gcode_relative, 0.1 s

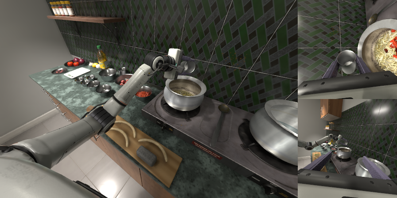R 307 -341 365, 74 67 -7, 67 -74 0, 128. L 742 46 309, 80 -50 -32, -37 0 -93, 57. Base. Head 23 40. Camera 148 34 548, 70 30 -64, 39 -92 0

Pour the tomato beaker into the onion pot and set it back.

T2 G91 G1 X-0.9 Y2.3 Z0.7 A-1.4 B1.3 C0.8 S53.8
